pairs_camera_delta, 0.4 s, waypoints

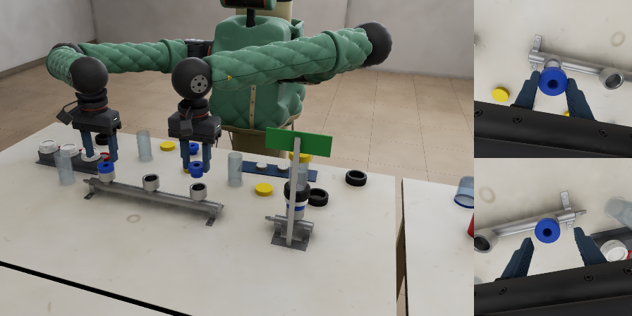R -347 -9 1056, -1 88 47, -95 -16 28, 62. L -95 16 965, -1 88 48, -95 -16 28, 40. Base. Camera 612, 1 -88 -48

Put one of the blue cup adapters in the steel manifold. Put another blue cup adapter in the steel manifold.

R: position x=-121 y=-53 z=+80 rotation rx=+0.0 ry=+0.1 rz=+0.0 grip=+5 | L: position x=-1 y=-1 z=+0 rotation rx=-0.1 ry=+0.0 rz=+0.0 grip=-10 | base forward=+0 left=+0 turn_left=+0.0
